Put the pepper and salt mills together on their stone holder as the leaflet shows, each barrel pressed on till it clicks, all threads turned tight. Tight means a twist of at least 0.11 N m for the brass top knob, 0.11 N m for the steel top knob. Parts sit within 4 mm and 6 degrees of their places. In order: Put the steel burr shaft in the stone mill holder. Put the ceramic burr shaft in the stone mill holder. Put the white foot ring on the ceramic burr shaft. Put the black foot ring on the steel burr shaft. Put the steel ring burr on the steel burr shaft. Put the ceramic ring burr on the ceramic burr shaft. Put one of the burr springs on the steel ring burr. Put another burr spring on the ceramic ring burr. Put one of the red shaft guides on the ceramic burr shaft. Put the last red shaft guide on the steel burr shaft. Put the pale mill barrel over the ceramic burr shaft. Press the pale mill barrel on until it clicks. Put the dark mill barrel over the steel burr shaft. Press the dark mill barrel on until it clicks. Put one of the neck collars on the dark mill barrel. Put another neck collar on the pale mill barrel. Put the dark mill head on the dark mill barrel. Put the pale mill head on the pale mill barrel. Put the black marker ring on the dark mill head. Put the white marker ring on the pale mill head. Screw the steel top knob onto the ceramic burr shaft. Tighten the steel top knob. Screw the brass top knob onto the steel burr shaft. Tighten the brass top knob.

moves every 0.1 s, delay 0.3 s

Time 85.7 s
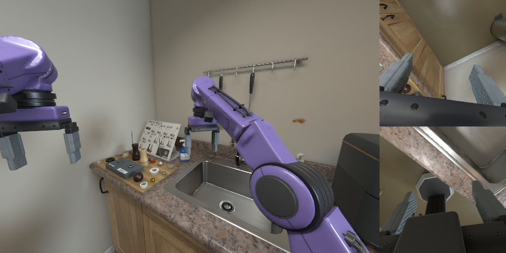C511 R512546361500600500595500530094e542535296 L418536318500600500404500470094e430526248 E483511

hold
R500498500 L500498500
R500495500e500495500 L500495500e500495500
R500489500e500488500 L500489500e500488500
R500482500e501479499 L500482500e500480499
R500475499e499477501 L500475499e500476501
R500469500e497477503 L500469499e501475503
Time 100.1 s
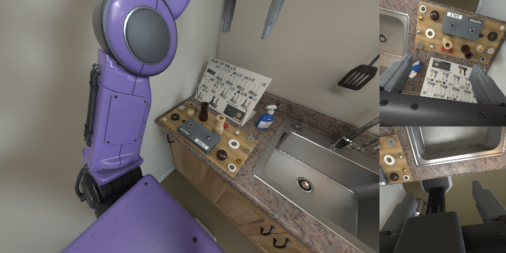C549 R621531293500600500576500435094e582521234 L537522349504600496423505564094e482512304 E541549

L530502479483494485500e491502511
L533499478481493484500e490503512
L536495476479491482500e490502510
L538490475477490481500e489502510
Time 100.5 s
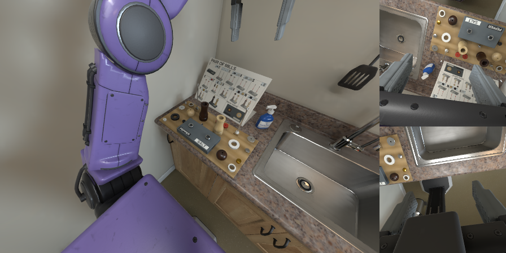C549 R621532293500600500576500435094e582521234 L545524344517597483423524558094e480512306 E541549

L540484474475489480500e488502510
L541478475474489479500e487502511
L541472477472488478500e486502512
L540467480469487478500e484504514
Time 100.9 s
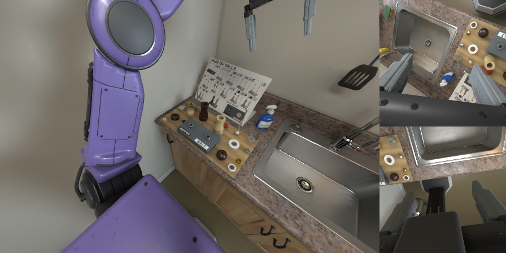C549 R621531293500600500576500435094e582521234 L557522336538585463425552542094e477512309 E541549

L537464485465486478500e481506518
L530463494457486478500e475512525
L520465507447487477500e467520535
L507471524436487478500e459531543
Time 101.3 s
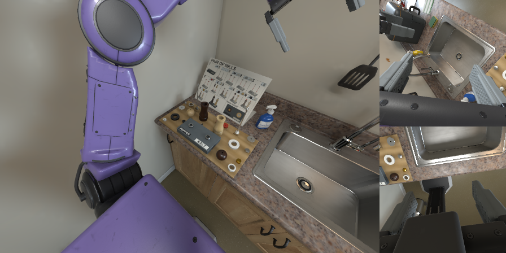C549 R621531293500600500576500435094e582521234 L570514329562558447437577511094e472514313 E541549

L494481542429487481500e452541547
L483493556426486486500e447549546
L475507563426486491500e444554541
L470523563427487497500e442559533
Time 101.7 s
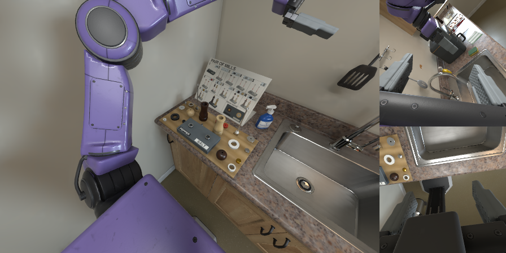C549 R621531293500600500576500435094e582521234 L577503331579504439460579454094e461522326 E541549

L467539556430489504500e441561523
L467554544436490511500e441561513
L471562529448491518500e446554504
L478563515465491523500e455542497
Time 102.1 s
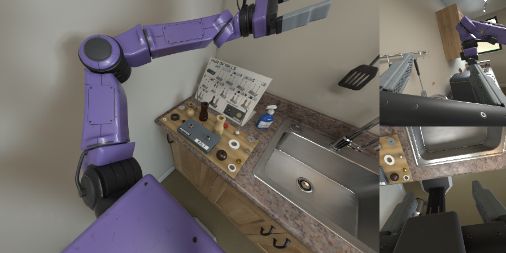C549 R621532293500600500576500435094e582521234 L569505350585455471477519404094e442540337 E541549

L484558506481490528500e466531494
L487553503493489530500e475522493
L486549505499488531500e479516493
L481548507502488531500e483514493
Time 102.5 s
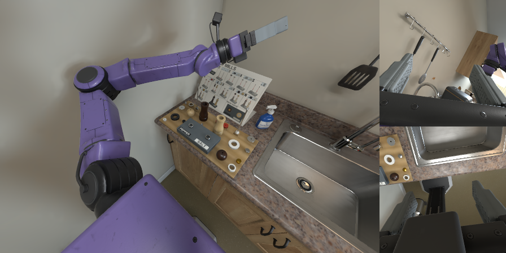C549 R621531293500600500576500435094e583521234 L560524361594466505491461408094e426556337 E541549

L475546508503488531500e484513493
L469544508502488531500e485513493
L464541508502488530500e484512492
L461539508501488528500e486511492
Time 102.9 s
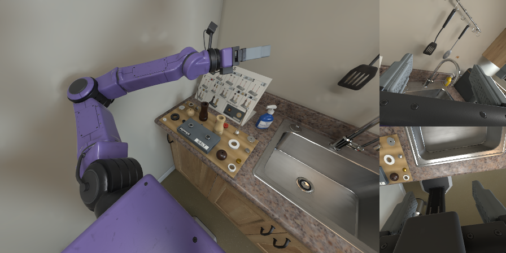C549 R621531293500600500576500435094e582521234 L554541363598499519517460410094e420561335 E541549

L458536507501488527500e486510492
L456534506500488525500
L455531504499488524500
L455528502498489522500
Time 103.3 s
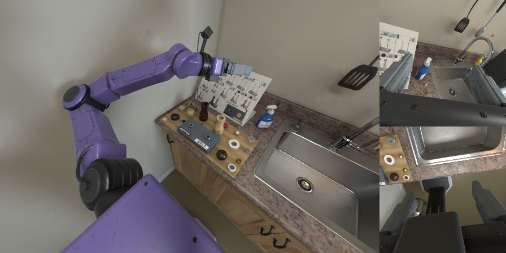C549 R621531293500600500576500435094e582521234 L543554365590530532540472413094e415565332 E541549

L456523501498489520500
L458521499497490519500
L461518498497491517500
L464516497496492515500
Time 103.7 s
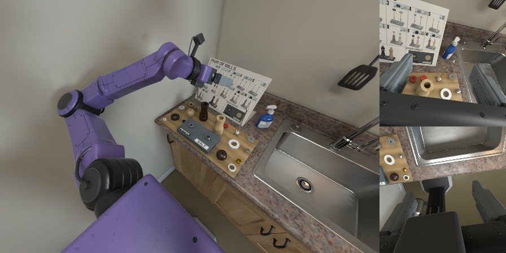C549 R621531293500600500576500435094e582521234 L528564366574552543557485419094e410568329 E541549

L468513496497492513500
L472511496497493511500
L476509495497494509500
L480507496497495507500
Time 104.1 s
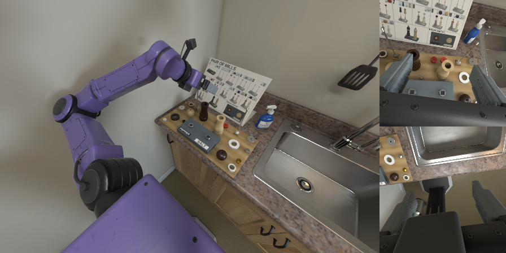C549 R621531293500600500576500435094e582521234 L515570366559566548567494426094e407570327 E541549

L485506496498496506500
L489504497498497504500
hold
hold
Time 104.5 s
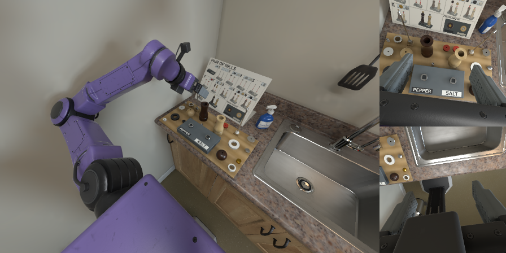C549 R621531293500600500576500435094e582521234 L507573364548572549572499431094e406571326 E541549

hold
hold
L500500500500500500460
L500500500500500500460
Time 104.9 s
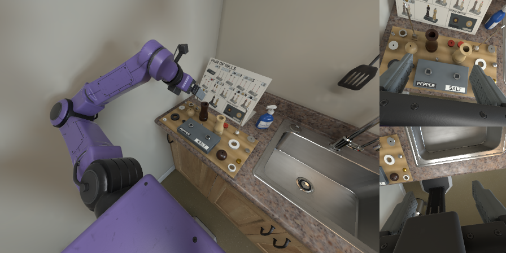C549 R621531293500600500576500435094e582521234 L505574364546574549574500432094e406572325 E541549

L500500500500500500460
L500500500500500500476
hold
hold
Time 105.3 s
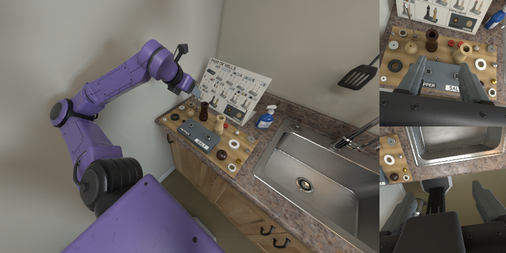C549 R621531293500600500576500435094e582521234 L505574364546574549574500432037e406572325 E541549

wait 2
L504513504498500503497
L507527508495501506500
L512543513491501509500
L514552516489501510500
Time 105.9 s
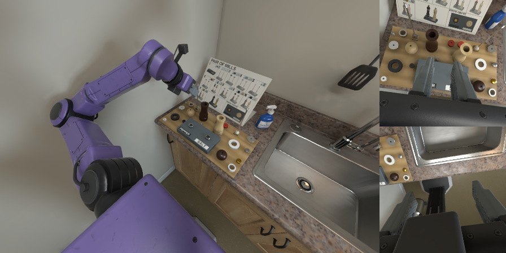C549 R621531293500600500576500435094e582521234 L505575364545575549574500432027e406571326 E541549

L515557518488501511500
L515558518488501511500
L515558517489502511500
L515558517489502511500
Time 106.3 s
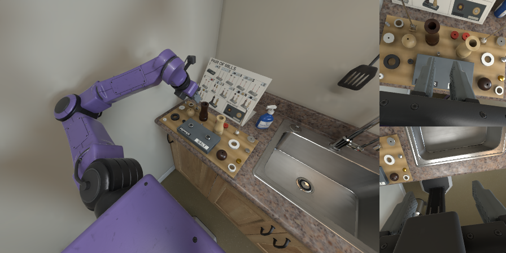C549 R621531293500600500576500435094e582521234 L509590369537584539573500431027e411569330 E541549

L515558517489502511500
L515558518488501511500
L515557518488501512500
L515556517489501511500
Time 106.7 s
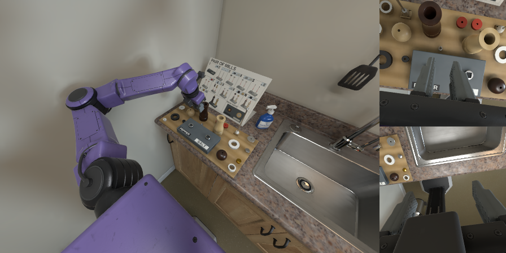C549 R621531293500600500576500435094e582521234 L514609375526593527571500430027e420566336 E541549

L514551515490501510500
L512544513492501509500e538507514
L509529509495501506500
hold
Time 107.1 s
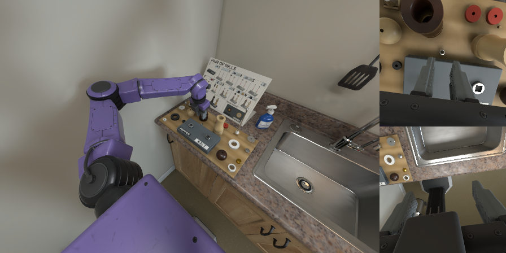C549 R621531293500600500576500435094e582521234 L519628380514598514571500429027e433565343 E541549

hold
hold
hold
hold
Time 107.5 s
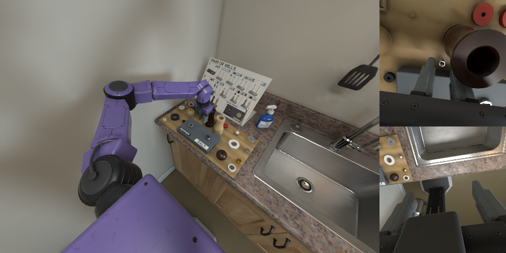C549 R621532293500600500576500435094e582521234 L521636383509599509570500429027e440567345 E541549

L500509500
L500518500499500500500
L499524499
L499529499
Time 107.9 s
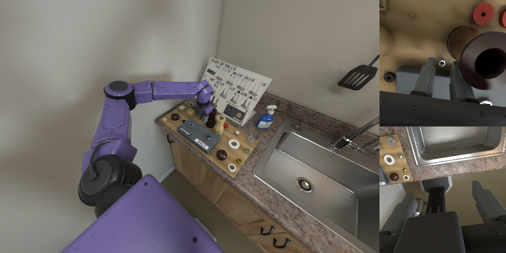C549 R621531293500600500576500435094e582521234 L521636383509599509570500429027e440567345 E541549

L499533499
L500535501
L503513503
L500503499
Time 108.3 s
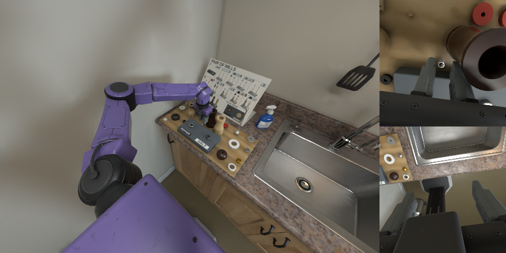C548 R622531294500600501576500435094e583521235 L521643383510599509570499429027e441569347 E541549

hold
hold
hold
L500501502
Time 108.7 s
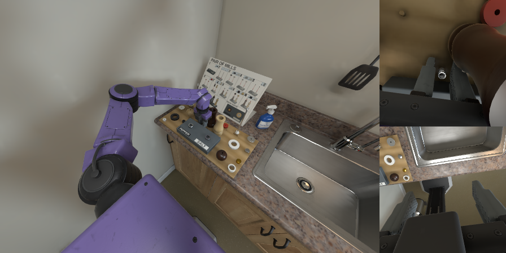C549 R621531293500600500576500435094e582521234 L521646383509599508570500429027e442570346 E541549

hold
L500499500500500500473
hold
L500499499
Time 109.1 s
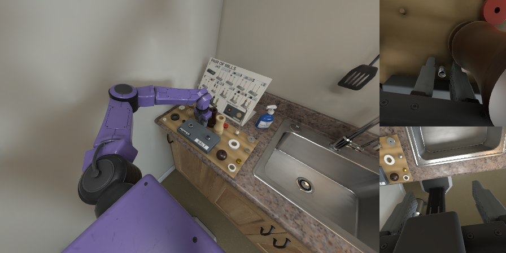C549 R621532293500600500576500435094e582521233 L521646382509599508570500429027e441570345 E541549

hold
L500498500
L498485500
L495468500
